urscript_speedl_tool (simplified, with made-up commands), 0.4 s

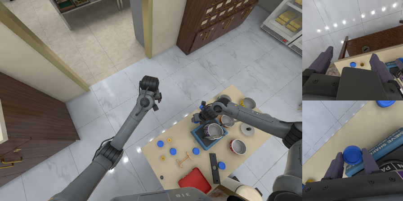R 335 841 172, 0 100 1, 100 0 6, 46. L -5 651 248, 0 100 0, 99 0 11, 94. Base. Camera 912, 0 93 36, 100 0 0

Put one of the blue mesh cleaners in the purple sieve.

right: speedl(in_tool([-0.080, 0.094, -0.187, 0.00, 0.00, 0.00]), a=5)
right: rq_move(156)
left: speedl(in_tool([0.000, 0.000, 0.000, 0.00, 0.00, 0.00]), a=5)
left: rq_move(0)
set_base([0.000, 0.000, 0.000])
